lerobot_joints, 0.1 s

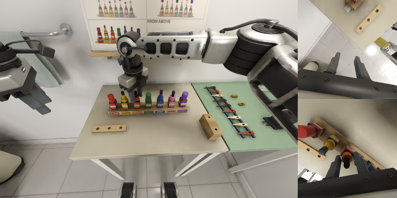R joints 99 4 -96 80 -80 86 -157, 436 53 91, 0 0 -100, 80 -60 0, 35. L joints 111 78 -89 125 107 -105 -8, 320 310 172, 0 0 -100, -84 -54 0, 39. Torso joints 367. Base. Head 0 45. Camera 121 0 393, 71 0 -71, 0 -100 0
{"right_j1.pos": 99.3, "right_j2.pos": 3.6, "right_j3.pos": -96.4, "right_j4.pos": 80.0, "right_j5.pos": -79.9, "right_j6.pos": 85.8, "right_j7.pos": -157.5, "right_grip.pos": 32, "left_j1.pos": 110.7, "left_j2.pos": 77.8, "left_j3.pos": -88.5, "left_j4.pos": 125.3, "left_j5.pos": 106.7, "left_j6.pos": -105.0, "left_j7.pos": -7.7, "left_grip.pos": 36, "t1.pos": 367.2, "forward.pos": 0.0, "left.pos": 0.0, "turn_left.pos": 0.0, "pan.pos": -0.2, "tilt.pos": 45.0}

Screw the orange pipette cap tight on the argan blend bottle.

{"right_j1.pos": 99.0, "right_j2.pos": 3.6, "right_j3.pos": -96.1, "right_j4.pos": 79.9, "right_j5.pos": -80.1, "right_j6.pos": 86.1, "right_j7.pos": -170.0, "right_grip.pos": 12, "left_j1.pos": 110.7, "left_j2.pos": 77.8, "left_j3.pos": -88.5, "left_j4.pos": 125.3, "left_j5.pos": 106.7, "left_j6.pos": -105.0, "left_j7.pos": -7.7, "left_grip.pos": 36, "t1.pos": 367.1, "forward.pos": 0.1, "left.pos": 0.1, "turn_left.pos": 0.0, "pan.pos": -0.2, "tilt.pos": 45.0}
